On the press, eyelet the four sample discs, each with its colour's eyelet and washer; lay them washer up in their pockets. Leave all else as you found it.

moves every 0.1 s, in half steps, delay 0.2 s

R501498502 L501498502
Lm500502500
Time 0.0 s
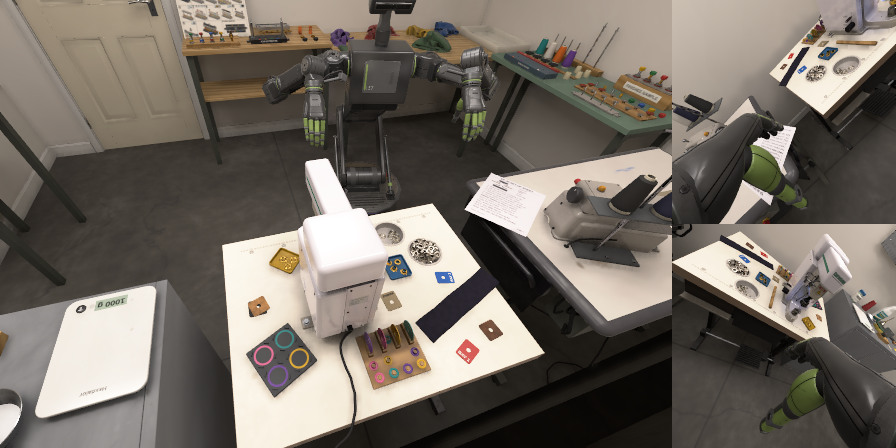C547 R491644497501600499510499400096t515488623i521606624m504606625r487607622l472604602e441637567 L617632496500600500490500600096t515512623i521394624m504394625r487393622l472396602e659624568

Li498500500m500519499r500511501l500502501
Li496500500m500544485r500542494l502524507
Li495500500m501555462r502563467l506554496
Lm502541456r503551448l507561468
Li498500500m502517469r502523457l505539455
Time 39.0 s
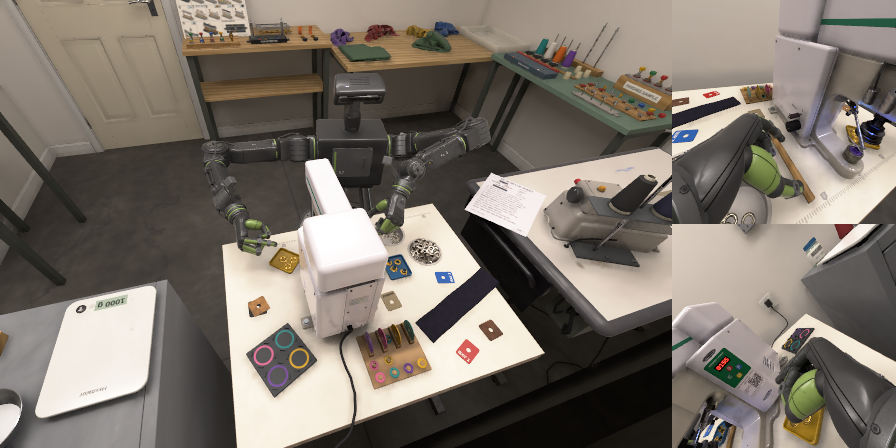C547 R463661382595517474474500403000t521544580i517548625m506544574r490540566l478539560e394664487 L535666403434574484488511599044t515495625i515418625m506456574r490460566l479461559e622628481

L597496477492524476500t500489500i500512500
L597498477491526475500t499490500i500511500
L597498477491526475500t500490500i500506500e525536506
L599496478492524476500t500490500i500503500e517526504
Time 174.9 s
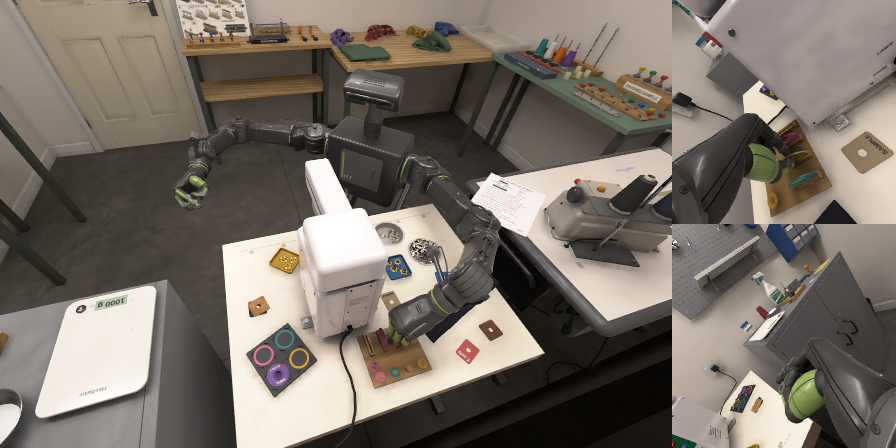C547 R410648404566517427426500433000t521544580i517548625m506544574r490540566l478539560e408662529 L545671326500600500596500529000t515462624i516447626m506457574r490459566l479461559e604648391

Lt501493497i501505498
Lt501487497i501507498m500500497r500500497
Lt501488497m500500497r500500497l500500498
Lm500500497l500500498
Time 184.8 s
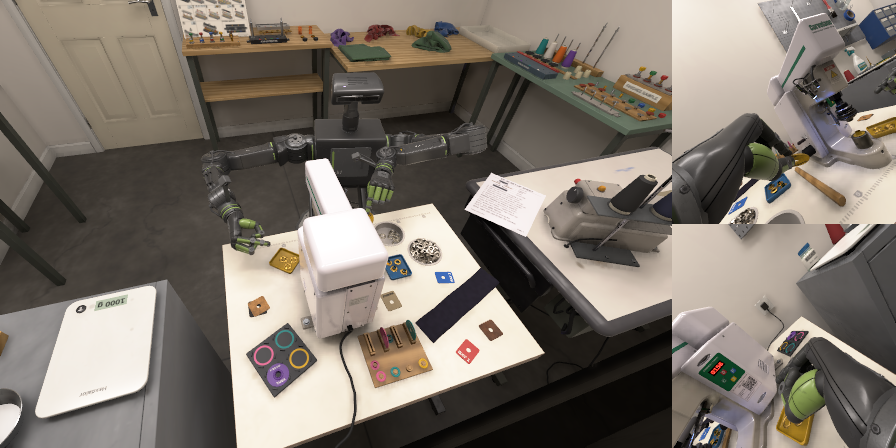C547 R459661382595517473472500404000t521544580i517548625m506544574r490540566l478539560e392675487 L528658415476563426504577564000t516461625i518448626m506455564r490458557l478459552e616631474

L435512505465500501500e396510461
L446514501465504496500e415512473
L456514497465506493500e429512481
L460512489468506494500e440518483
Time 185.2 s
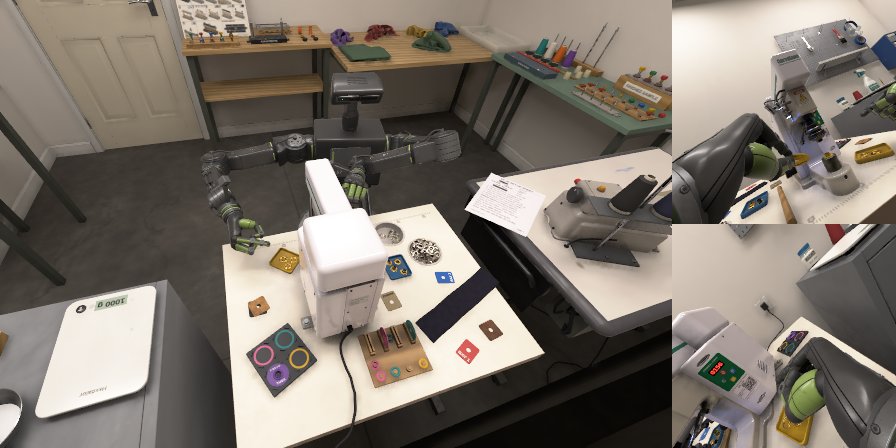C547 R458661382595517473472500404000t521544580i517548625m506544574r490540566l478539560e392675487 L510660418477544413498589546000t516461625i518448626m506455564r490458557l478459552e590630462

L463510483474504495500e457528480
L474508476483502496500e482536478
L485506476492502498500e500536481
L496502486e505522490
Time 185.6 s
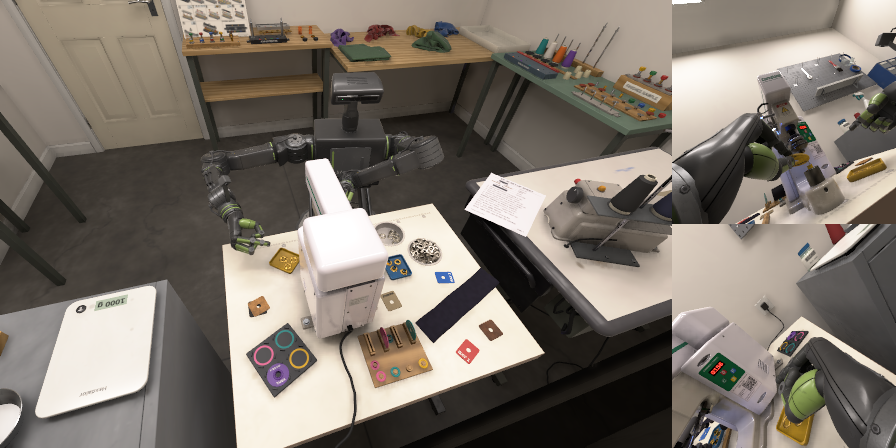C547 R459661382595517473472500404000t521544580i517548625m506544574r490540566l478539560e392675487 L501663415475524406504597524000t516461625i518448626m506455564r490458557l478459552e577635457

Le502508496
hold
hold
R501498502
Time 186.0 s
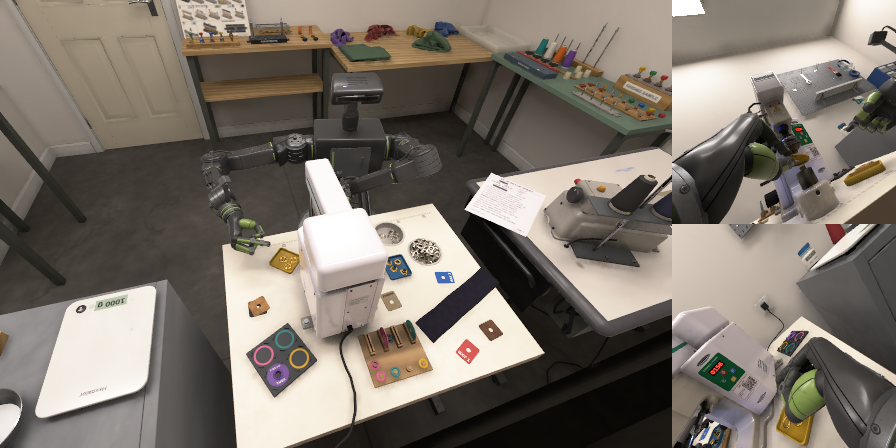C547 R459661382595517473472500404000t521544580i517548625m506544574r490540566l478539560e392675487 L499663412475521405505598520000t516461625i518448626m506455564r490458557l478459552e578640455

hold
L503498501
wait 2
L502498499498500501500
L500504493492500510500e494532487
L496512486487500517500e490560476
L495514484491500512500e492556479
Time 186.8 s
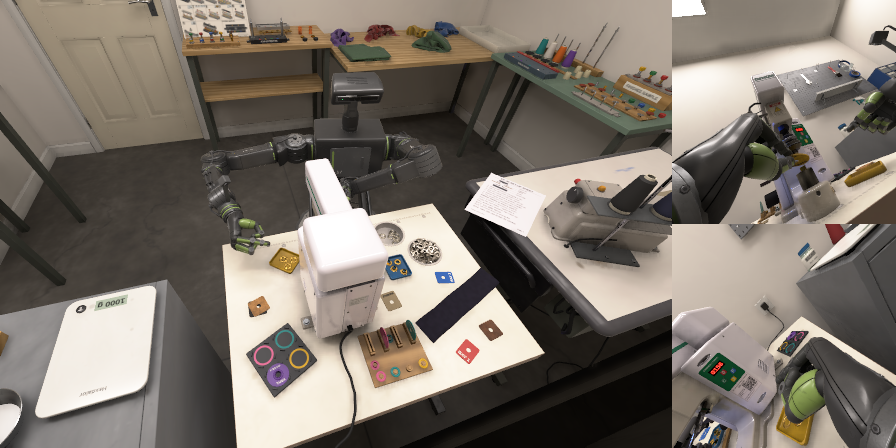C547 R459661382595517473472500404000t521544580i517548625m506544574r490540566l478539560e392675487 L499663411474519405504598519000t516461625i518448626m506455564r490458557l478459552e578640455

L497508488496500505500e500534488
L499504494e503524493
L502504499e506520494
L501502502e506520494
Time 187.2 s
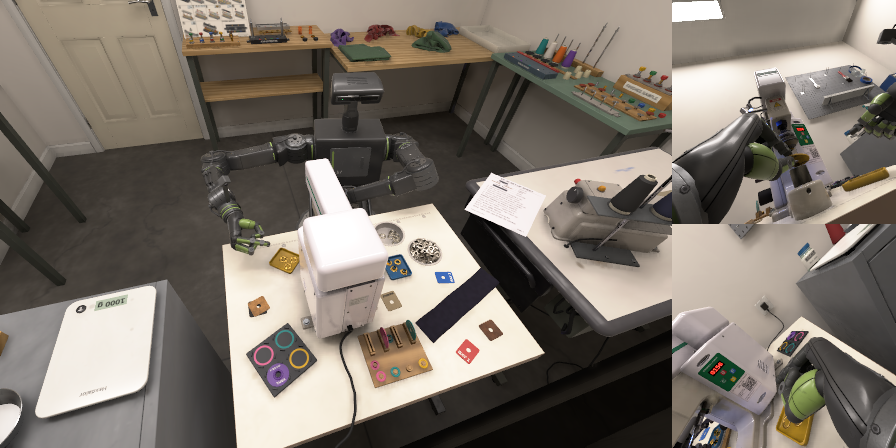C547 R459661382595517473472500404000t521544580i517548625m506544574r490540566l478539560e392675487 L498666408474512404497599513000t516461625i518448626m506455564r490458557l478459552e577650451

L501500502e504520495
L502500503e505518497
L503500505e505516497
Le507520496
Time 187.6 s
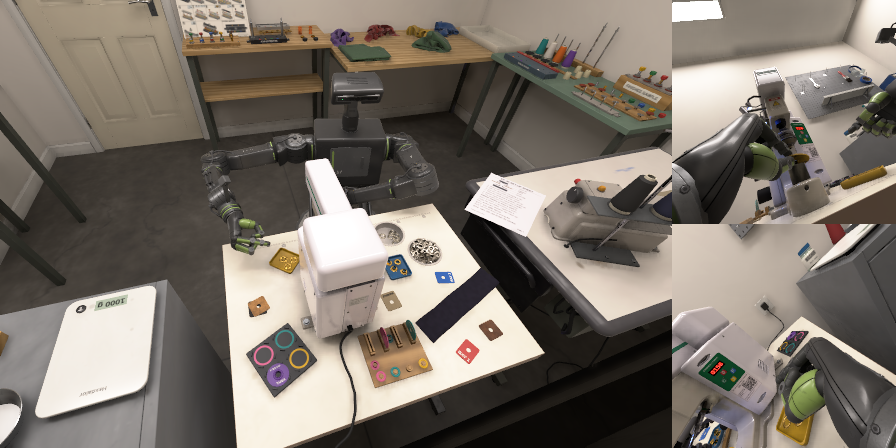C547 R459661382595517473472500404000t521544580i517548625m506544574r490540566l478539560e392675487 L498667408474512404497599513000t516461625i518448626m506455564r490458557l478459552e579654449

L502500503
L501502502
hold
hold
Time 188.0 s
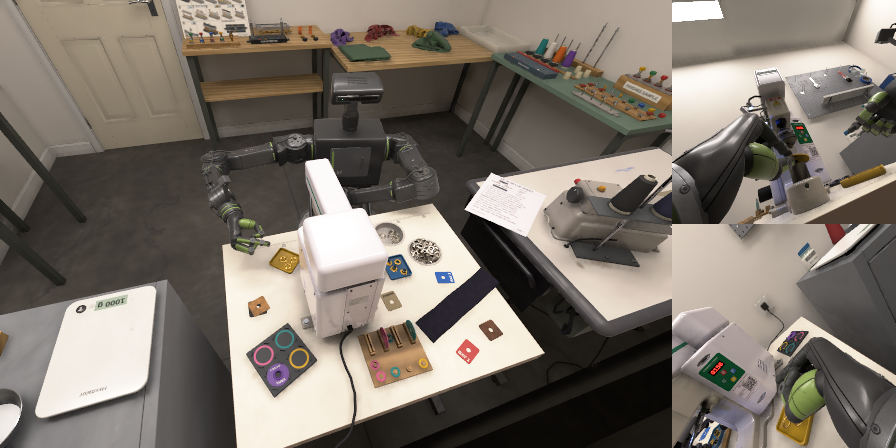C547 R459661382595517473472500404000t521544580i517548625m506544574r490540566l478539560e392675487 L498667408474512404497599514000t516461625i518448626m506455564r490458557l478459552e580658449

hold
Lt500495499i500504499
Lt499500500i500499500
Lt500502500i500498500
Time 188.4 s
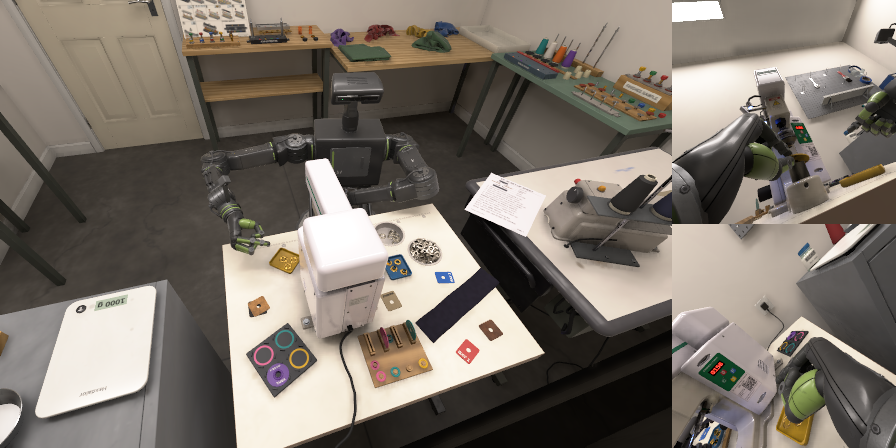C547 R459661382595517473472500404000t521544580i517548625m506544574r490540566l478539560e392675487 L498668408474512404497599513000t516461625i518448626m506455564r490458557l478459552e580658449

Lt500504500i500497500
Lt500508499i499491499m500501503r500500502l500500502
Lm500501506l501502503
Lt500503500i499495500r500501506l500501503
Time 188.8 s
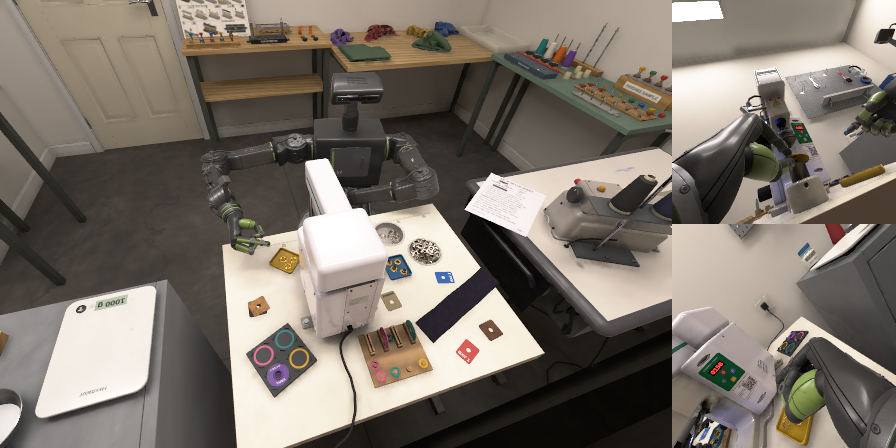C547 R459661382595517473472500404000t521544580i517548625m506544574r490540566l478539560e392675487 L498668408474512404497599513000t516464625i517445626m506455564r490458557l478459552e580658449

Li499499500l501502503
L504498507t500499500m500500502r500501505l501502503
L508498516501500502500m500500502l501501503e508514497
L512496523506500501500m500500502r500500502e515522498
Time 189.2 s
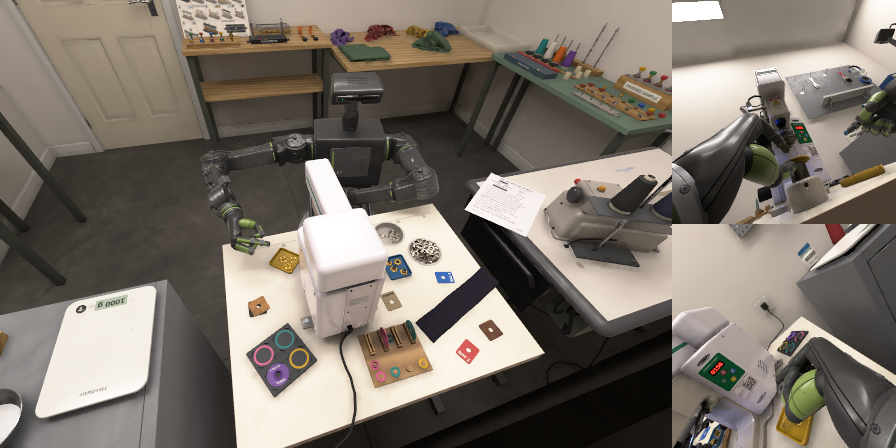C547 R459661382595517473472500404000t521544580i517548625m506544574r490540566l478539560e392675487 L498668408474512404497599513006t515468625i516439625m506457570r490459563l478461557e580658449

L519492523510500501500m500500502e525526499
L525486522516498499500m500500502r500500501l500500501e533524500
L534478517526496500500m500500502e540510503
L539474513531496500500
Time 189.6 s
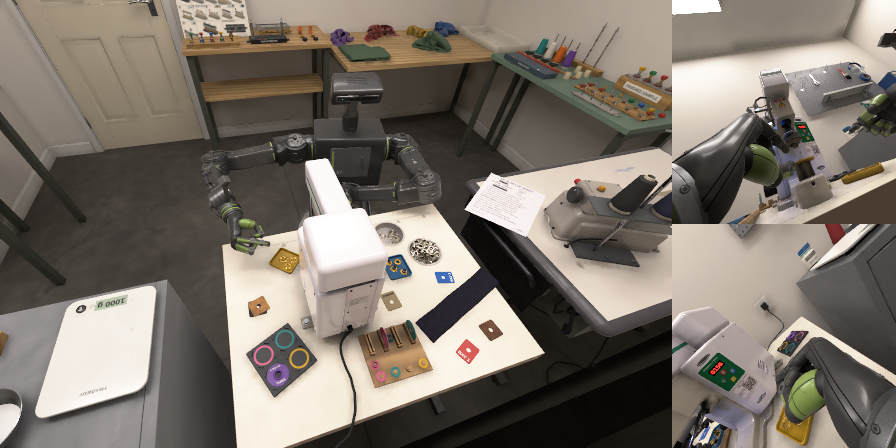C547 R459661382595517473472500404000t521544580i517548625m506544574r490540566l478539560e392675487 L501667413474517405496598519005t515468624i516439625m506457572r490459566l479461559e584662448

L540470515531496500500
L540472515531498500500
L539476513531498500500e535472514
L533480512526496500500e525466513
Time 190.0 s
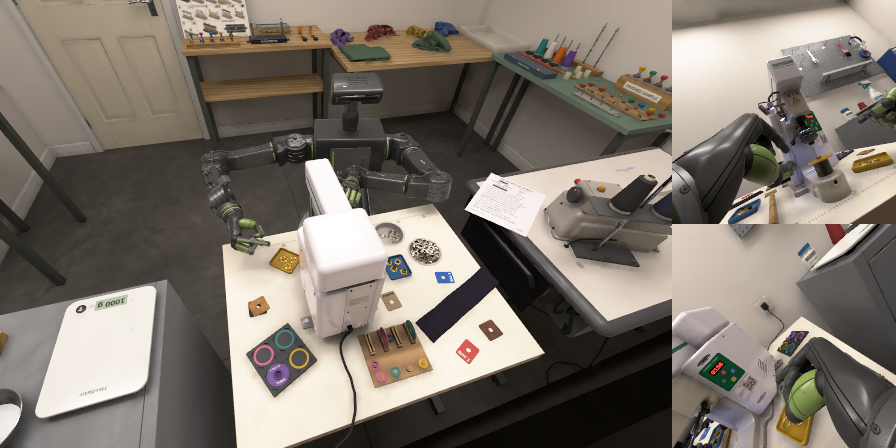C547 R459661382595517473472500404000t521544580i517548625m506544574r490540566l478539560e392675487 L509662416476538411495591541005t515468624i516439625m506457574r490460566l479461560e592662450

L522484510519496500500
L513490506512498500500
hold
hold
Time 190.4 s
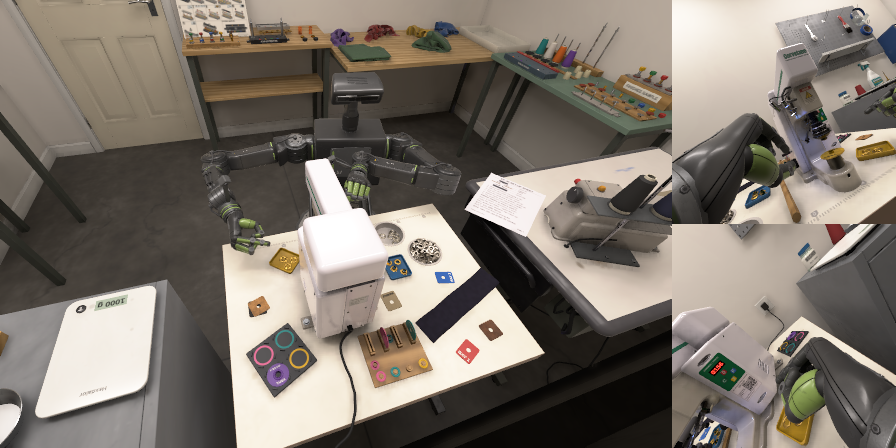C547 R459661382595517473472500404000t521544580i517548625m506544574r490540566l478539560e392675487 L515659419478553418494583556005t515468624i516439625m506457574r490460566l479461560e598656453

L503498501
hold
Lt499501501i499498501
Lt499510502i498487502
Lt499526502i498471502
Lt500536499i499463498
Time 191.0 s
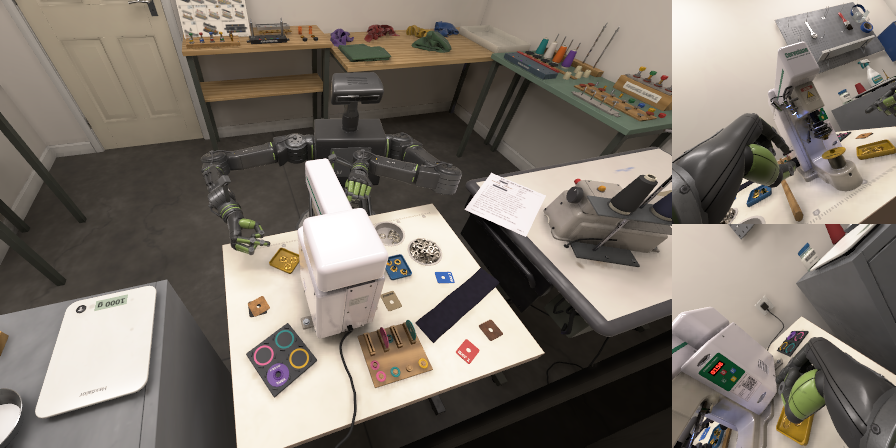C547 R459661382595517473472500404000t521544580i517548625m506544574r490540566l478539560e392675487 L515659419478554419494582557007t515469625i515437626m506457574r490460566l479461560e599656453

Lt501534497i501469496
hold
hold
Lt500503499
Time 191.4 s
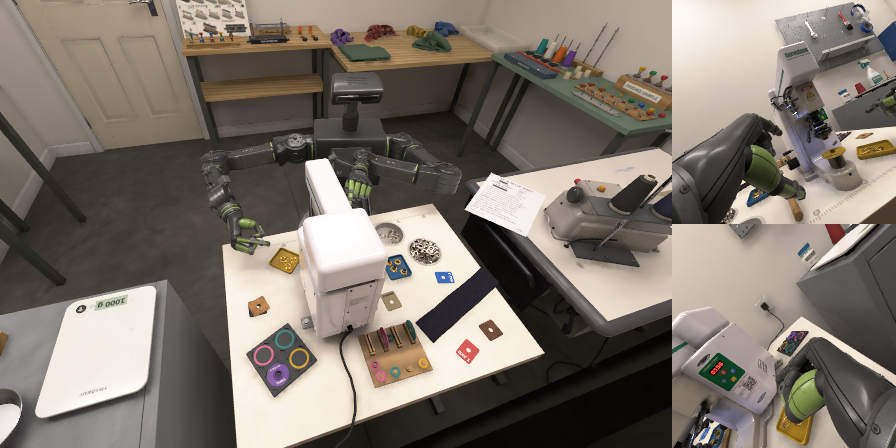C547 R459661382595517473472500404000t521544580i517548625m506544574r490540566l478539560e392675487 L515659419478554419494582557065t515507625i515398625m506457574r490460566l479461560e599656453

hold
L510494496503498498500t500485501i500511502
L528490488507496496500t500484500
L551484475513490494500t500486498i500513500
L571478463520486490500t500491492i500511492e552480527
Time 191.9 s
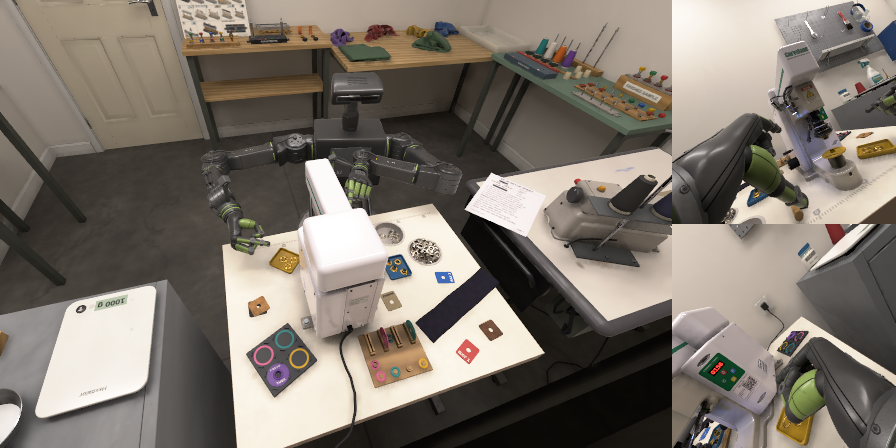C547 R459661382595517473472500404000t521544580i517548625m506544574r490540566l478539560e392675487 L516659418479555419494582557067t515509624i515397625m506457574r490460566l479461560e599656453

L585474454523484488500t501488485i500511488e556476533
L589472449526482489500t501490486i501511484e552482531
L588478441527482490500t501489490i501510489e543488527
L586484434529484494500t500490496i501510494e533492522
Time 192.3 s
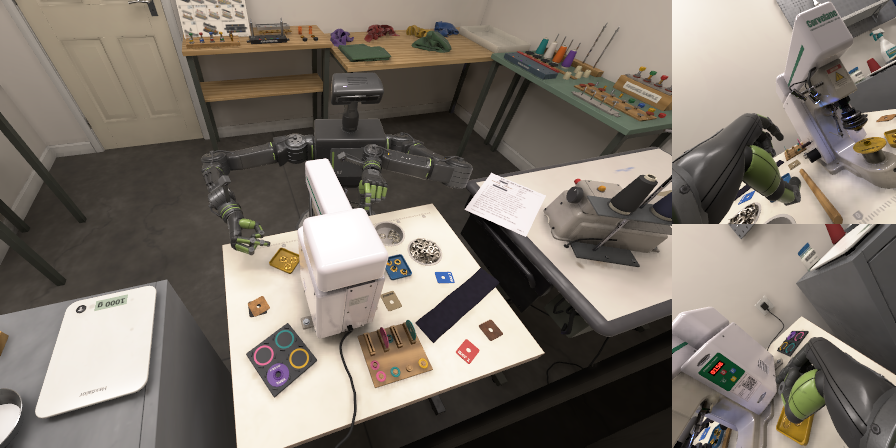C547 R459661382595517473472500404000t521544580i517548625m506544574r490540566l478539560e392675487 L530655411490566426493574567038t516489616i515416619m506457574r490460566l479461560e610653458

L582492428532484499500t500493498i501508498e523498514
L576498422532484502500t500497499i501505500e509498506
L573504417531486504500
L573508417531488509500
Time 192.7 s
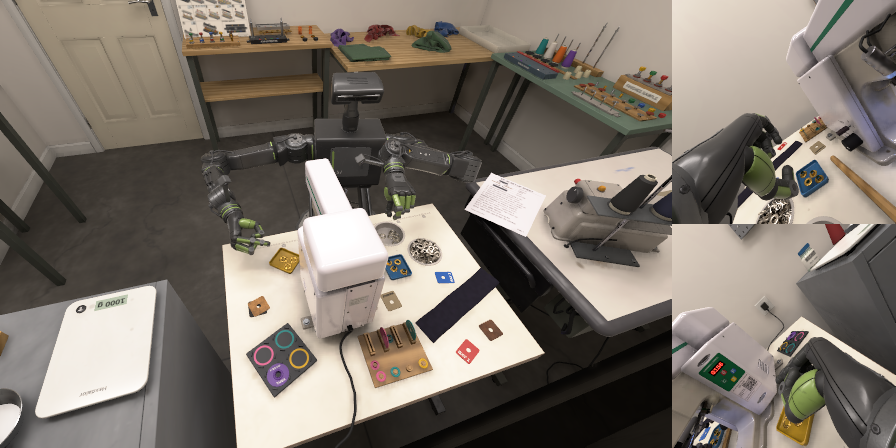C547 R459661382595517473472500404000t521544580i517548625m506544574r490540566l478539560e392675487 L550653398501582443487557581020t517477607i517429607m506457574r490460566l479461560e617651463

L579510422531490511500
L586510434529494513500t500501500i500502499r500500499
L598508449527498514500t500499500i500504499m500500497r500500497l501499498
L604508463524500516500t500501500i500501500m500500501r500501500l501500500
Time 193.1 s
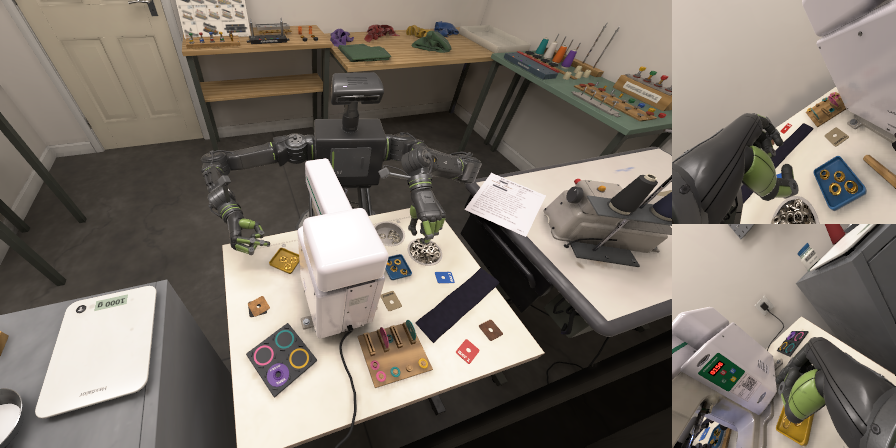C547 R458661382595517473472500404000t521544580i517548625m506544574r490540566l478539560e392675487 L566655381499594465476534591018t517476606i517431608m506457574r490460566l479461560e616652463

L609506474521502515500t500498500i500502500m500500499r500500499l500500499e512500509
L612506487518504514500i500498500m500500502r500500502l500500501e517496513
L610502495515504517500i500498500
L605502498515504517500r500500501
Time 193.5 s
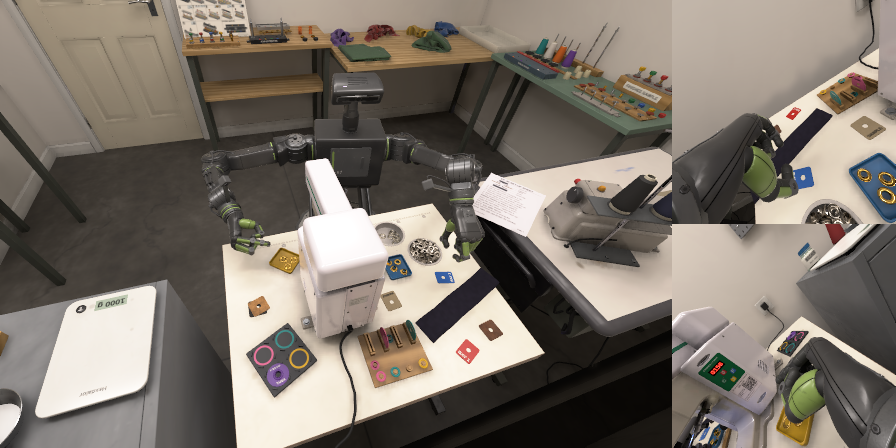C547 R459661382595517473472500404000t521544580i517548625m506544574r490540566l478539560e392675487 L588658373488598484474513596017t517476606i517433607m506457573r490460565l479461559e618653463

L589504499513504513500
L561502500508504509500
L533500500505502504500
L515498502
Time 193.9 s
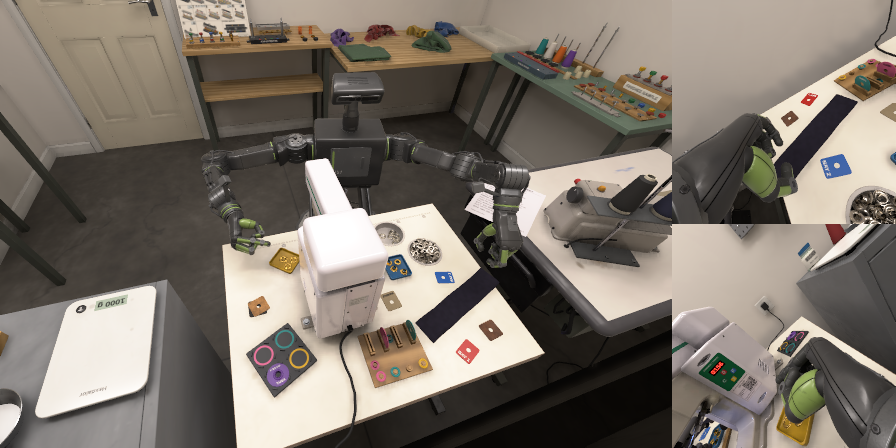C547 R459661382595517473472500404000t521544580i517548625m506544574r490540566l478539560e392675487 L609659373476597495477499597016t517475606i517431607m506457574r490460566l479461559e619651464

hold
L501498502
hold
hold
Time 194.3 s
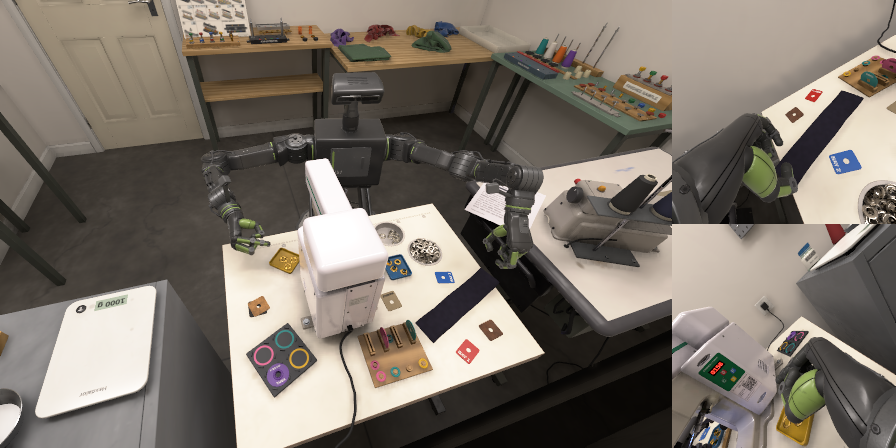C547 R459661382595517473472500404000t521544580i517548625m506544574r490540566l478539560e392675487 L613660373474596498478496597016t517475606i517431607m506457574r490460566l479461559e617650464

hold
L498498501
hold
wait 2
R501492502 L501492502
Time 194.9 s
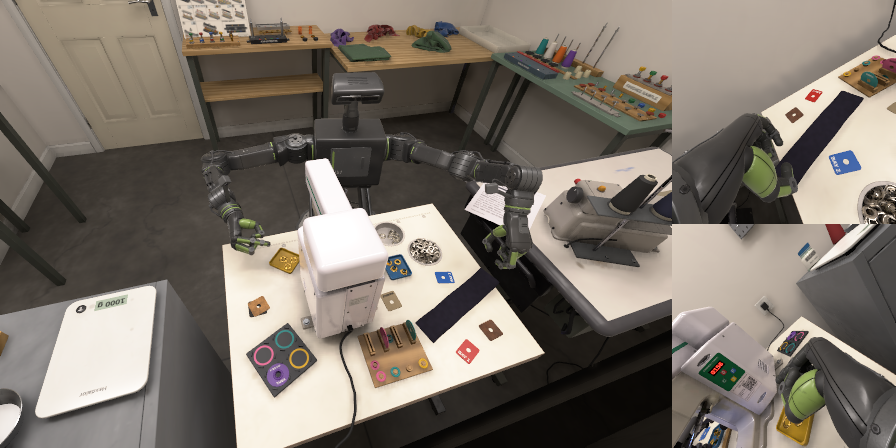C547 R459661382595517473472500404000t521544580i517548625m506544574r490540566l478539560e392675487 L613660373474597498478496597016t517475606i517431607m506457574r490460566l479461559e617650463

R501480502e500484500 L501480502e498480501
R501462502e500468500 L501462502e498464501
R501450502e502458499 L501452502e497454499
R501452502e502458499 L501454502e496456498
R501458502e500458500 L501458502e500460500
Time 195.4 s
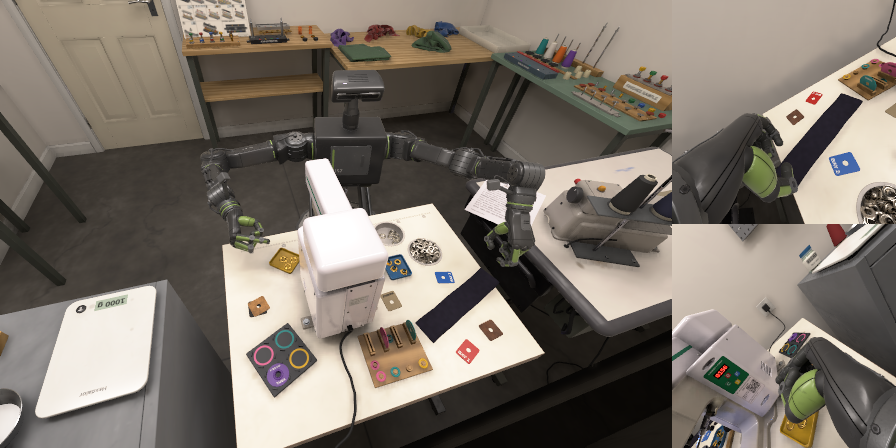C547 R459657382595517473472500404000t521544580i517548625m506544574r490540566l478539560e392671487 L613655373474597498478496597016t517475606i517431607m506457574r490460566l479461559e616646463

R501472502e499466503 L501472502e507472500
hold
hold
hold
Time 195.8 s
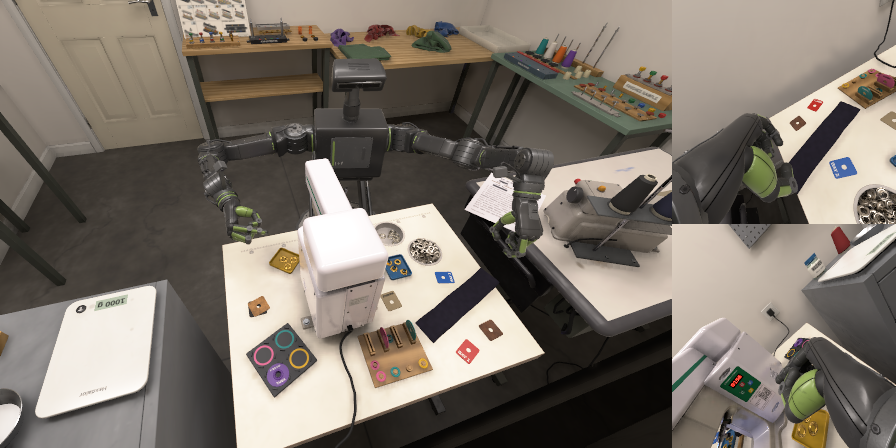C547 R459649382595517473472500404000t521544580i517548625m506544574r490540566l478539560e392663487 L613647373474597498478496597016t517475606i517431607m506457574r490460566l479461559e617637463

hold
hold
B501501497
B506505488
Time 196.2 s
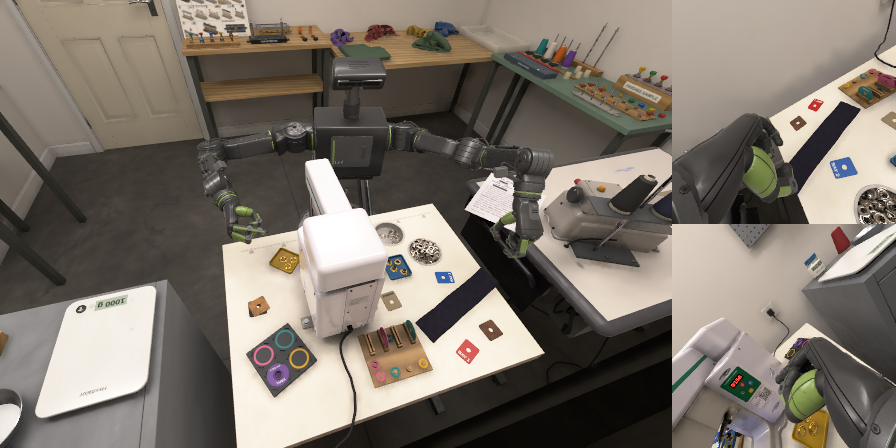C547 R459649382595517473472500404000t521544580i517548625m506544574r490540566l478539560e392663487 L613647373474597498478496597016t517475606i517431607m506457574r490460566l479461559e617637463

B515511472
B523518456
B530523443
B534525436
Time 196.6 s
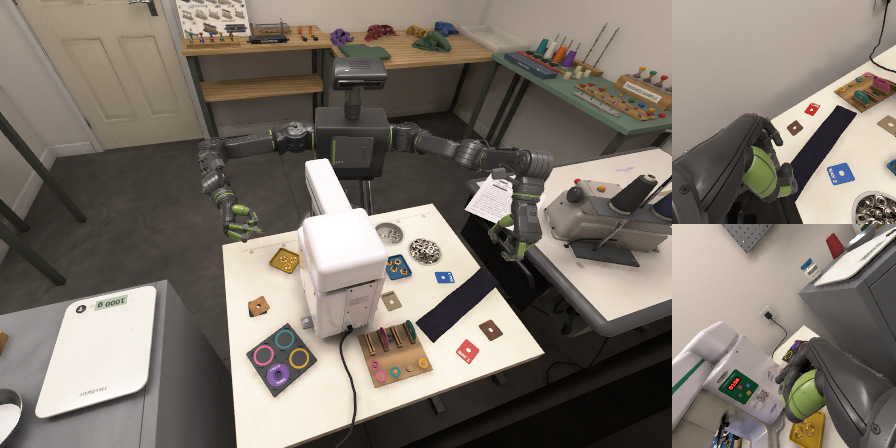C547 R455648383594517469468500405000t521544580i517548625m506544574r490540566l478539560e393663489 L609646368474597498482497598016t517475606i517431607m506457574r490460566l479461559e617637457

B536526432
B536526432
B533524437
L502496503 B529521445
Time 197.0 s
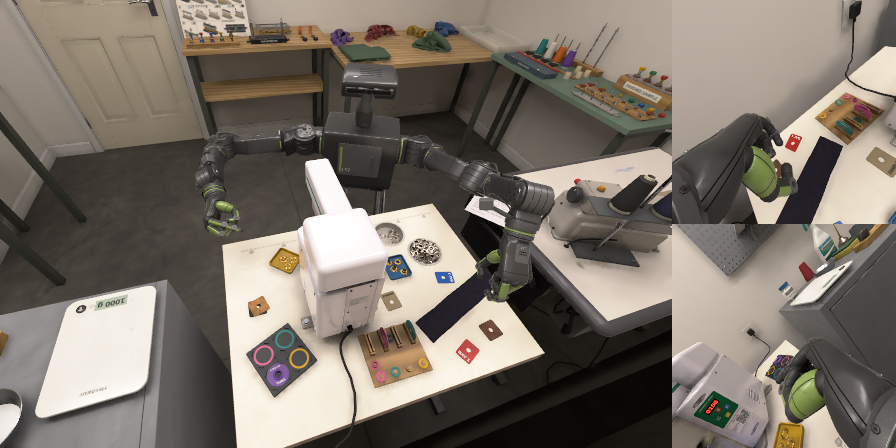C547 R440649383586517452451500413000t521544580i517548625m506544574r490540566l478539560e398663500 L588647339474596504500496600016t517475606i517431607m506457574r490460566l479461559e612637426

B522516458
B514511473
B505504489
hold
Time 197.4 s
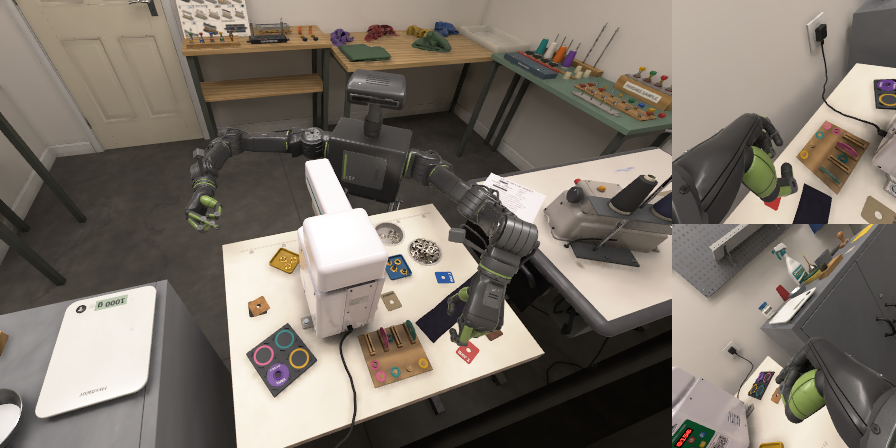C547 R426649386577517438437500422000t521544580i517548625m506544574r490540566l478539560e405662509 L565648318475597508517496598016t517475606i517431607m506457574r490460566l479461559e603637400

hold
hold
hold
hold
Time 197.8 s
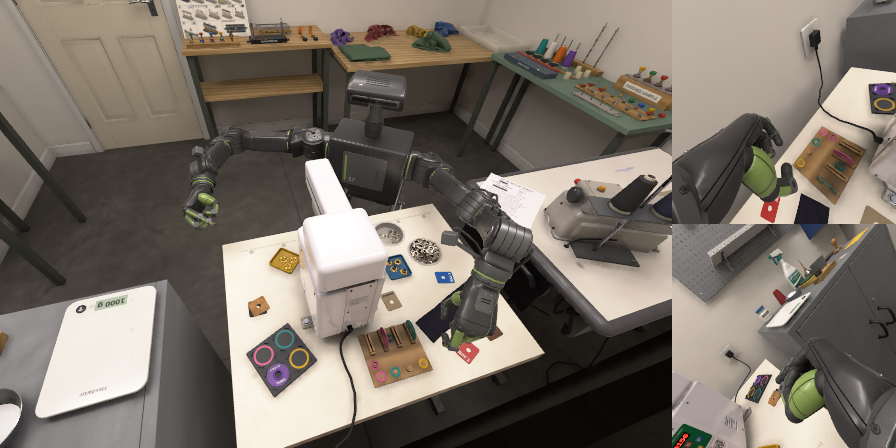C547 R424648388576517437436500423000t521544580i517548625m506544574r490540566l478539560e405662510 L562647317475597508519497598016t517475606i517431607m506457574r490460566l479461559e602637397

hold
hold
L499514498499502498500
L497532492496506498500
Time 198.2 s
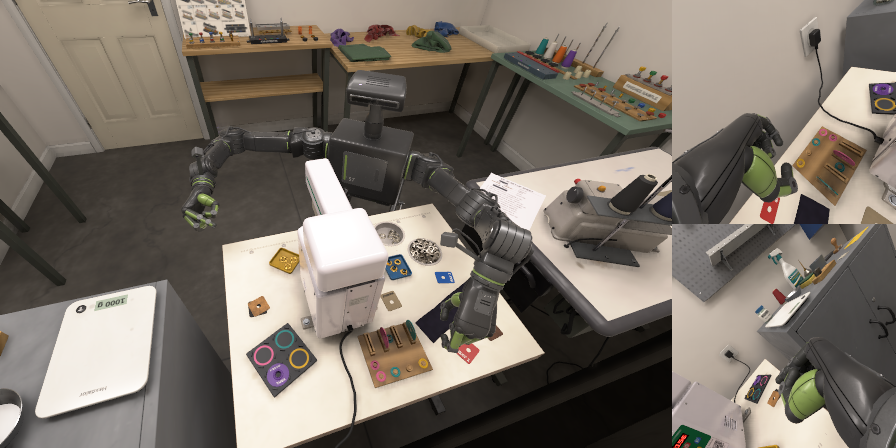C547 R424649387576517437436500423000t521544580i517548625m506544574r490540566l478539560e405663510 L562647316475597508519496598016t517475606i517431607m506457574r490460566l479461559e602637397

L496552486495508496500
L495566484494510494500
L492572484494512494500
L493568485492512495500
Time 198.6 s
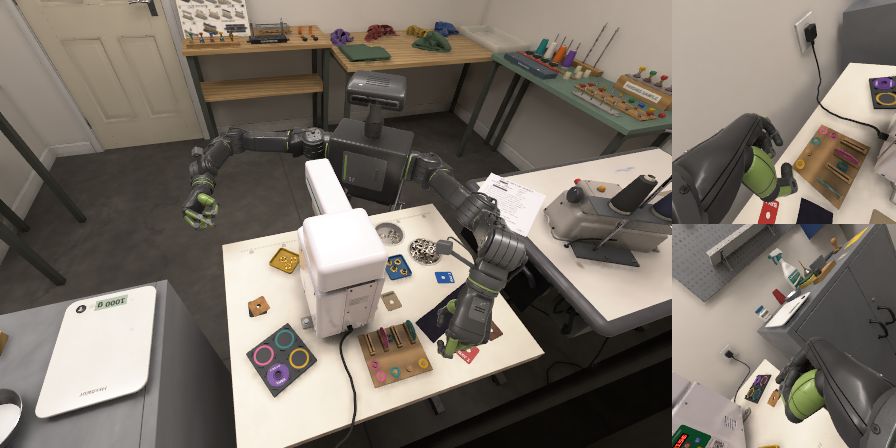C547 R424649387576517437436500423000t521544580i517548625m506544574r490540566l478539560e405663510 L561654314478597507522498597016t517475606i517431607m506457574r490460566l479461559e603642396

L495550489493508497500
L499530494496504498500
L499512498
L500502500
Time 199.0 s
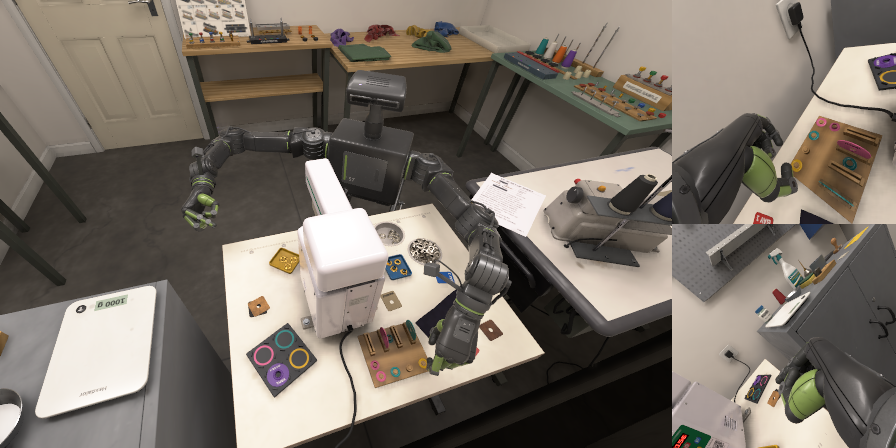C547 R424649387576517437436500423000t521544580i517548625m506544574r490540566l478539560e405663510 L560668311482598504530501595016t517475606i517431607m506457574r490460566l479461559e605650395

hold
hold
L504516502500502500500
L505536504
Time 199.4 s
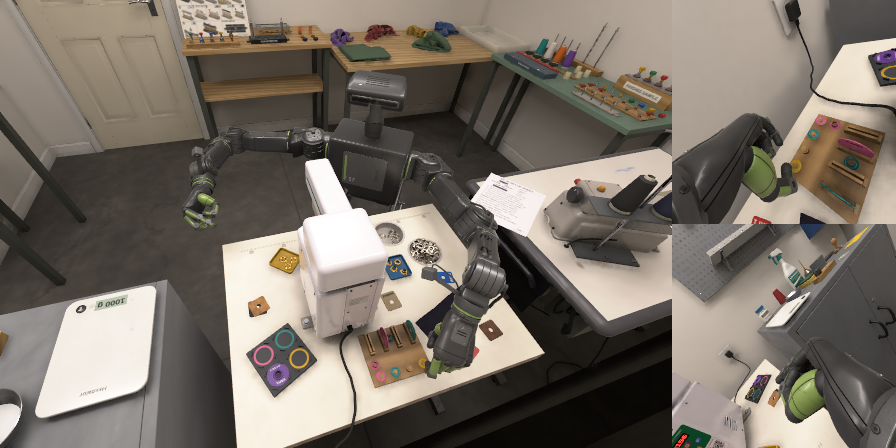C547 R424649387576517437436500423000t521544580i517548625m506544574r490540566l478539560e405662510 L559670310483598504531502595016t517475606i517431607m506457574r490460566l479461559e605651395

L505552504500500500500
L504552502e521526503
L501544502
L501530502
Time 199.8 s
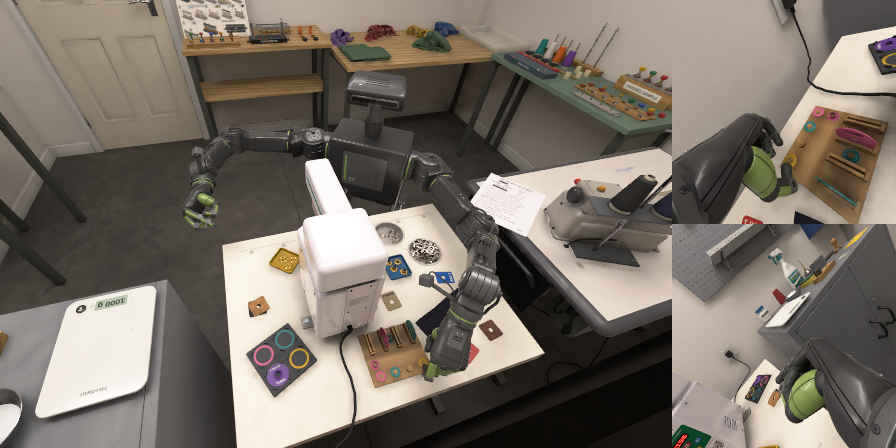C547 R424649387576517437436500423000t521544580i517548625m506544574r490540566l478539560e405663510 L560679311483599504531502595016t517475606i517431607m506457574r490460566l479461559e608656395

L501512502
hold
hold
Lt501495500i500504500
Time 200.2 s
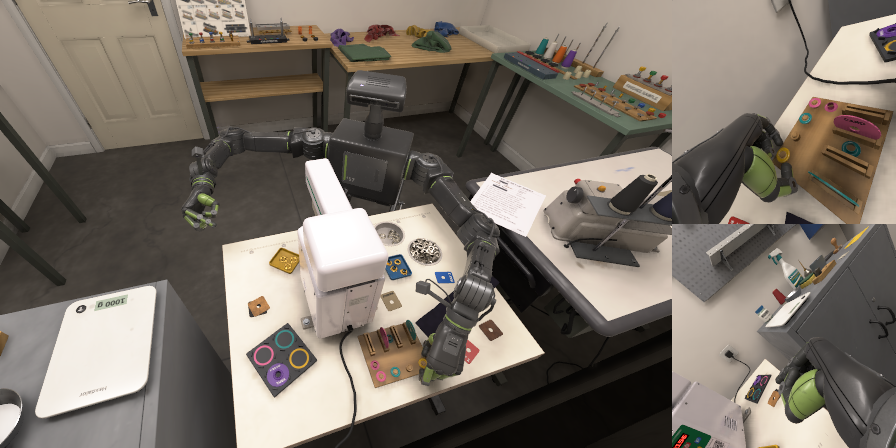C547 R424649387576517437436500423000t521544580i517548625m506544574r490540566l478539560e405663510 L560684311483598504531502595016t517475606i517431607m506457574r490460566l479461559e610659396

L501498502
Li501505500
Li500505500
hold
Lt500501500i499500500
